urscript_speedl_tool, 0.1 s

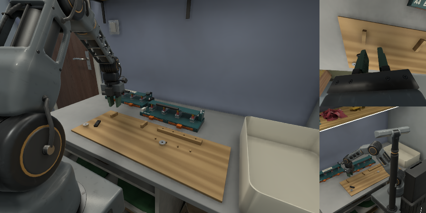R -220 283 660, 0 100 0, 98 0 -17, 26. Base. Camera 377, 0 41 91, 100 -1 0

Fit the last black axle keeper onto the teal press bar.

speedl(in_tool([-0.148, -0.155, 0.059, -0.02, -0.03, -0.35]), a=5)
rq_move(185)
set_base([0.000, 0.000, 0.00])
